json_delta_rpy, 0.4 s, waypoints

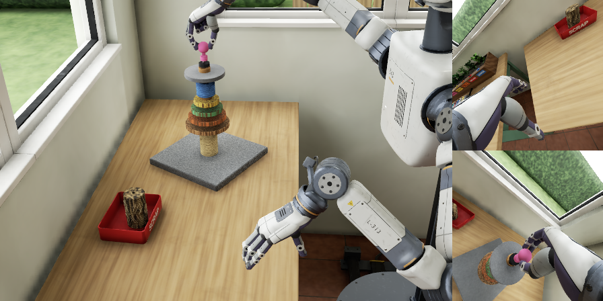R 592 -349 394, 0 -2 -100, 97 -24 0, 24, tips 15 28 124, 24 67 125, 5 66 125, -10 43 56, -22 42 51. L 492 320 161, 0 0 -100, -100 0 0, 96, tips 15 12 123, 21 -106 124, 4 -106 125, -13 -107 122, -28 -104 102. Base. Camera 658 1204 958, -7 -86 -51, -99 10 -3

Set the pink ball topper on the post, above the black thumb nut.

{"right": {"position": {"x": -1.5, "y": 0.2, "z": -16.2}, "rotation": {"roll": -0.2, "pitch": 0.2, "yaw": 0.0}, "grip": 0.07, "thumb": {"thumb_x": 6.2, "thumb_y": 47.2, "thumb_z": -25.3}, "index": {"index_x": -3.0, "index_y": -24.5, "index_z": -10.0}, "middle": {"middle_x": -0.4, "middle_y": -23.4, "middle_z": -12.0}, "ring": {"ring_x": 0.0, "ring_y": 0.7, "ring_z": 0.2}, "little": {"little_x": 0.4, "little_y": 0.0, "little_z": 0.1}}, "left": {"position": {"x": 0.0, "y": 0.0, "z": 0.1}}, "base": {"forward": 0.0, "left": -0.1, "turn_left": 0.0}}
